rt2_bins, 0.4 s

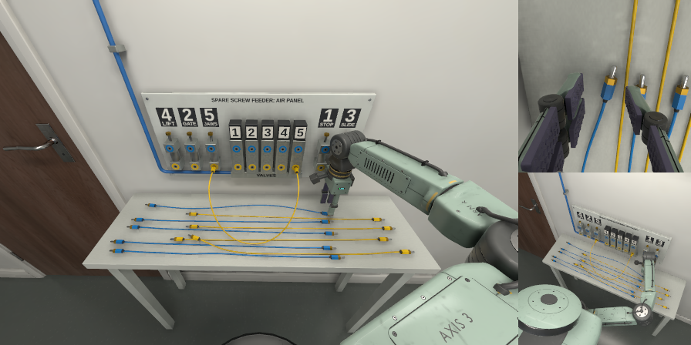R 714 -246 50, 3 -3 -100, -100 -1 -3, 40. Base. Head 0 38. Camera 242 0 561, 79 0 -61, 0 -100 0

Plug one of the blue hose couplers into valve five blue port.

0 128 139 111 127 122 88 221 128 128 128 128 128
